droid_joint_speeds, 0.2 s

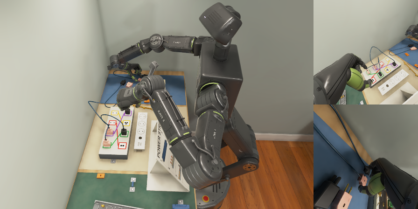R joints 84 17 -131 35 104 -107 106, 485 -331 829, -56 15 -81, -24 -97 -1, 29, tips 15 16 125, 15 77 126, 6 44 74, -10 40 67, -21 39 60. L joints 135 83 -102 132 98 -73 55, 368 248 1141, 1 -32 -95, -100 5 -3, 23, tips 15 -21 124, 15 -73 125, 6 -43 75, -10 -40 66, -22 -39 60. Torso joints 412. Base. Camera 161 869 1768, 11 -71 -70, -99 -16 1

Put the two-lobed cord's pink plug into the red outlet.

[-0.08, -0.05, 0.01, -0.12, -0.02, 0.02, -0.04, 0.69, 0.000, 0.000, 0.000, 0.000, 0.000, 0.000, 0.000, 0.000, 0.000, 0.000, 0.000, 0.000, 0.000, 0.000, 0.000, 0.00, 0.00, 0.00, 0.00, 0.00, 0.00, 0.00, 0.76, 0.000, 0.000, 0.000, 0.000, 0.000, 0.000, 0.000, 0.000, 0.000, 0.000, 0.000, 0.000, 0.000, 0.000, 0.000, 0.000, 0.000, 0.000, 0.00]
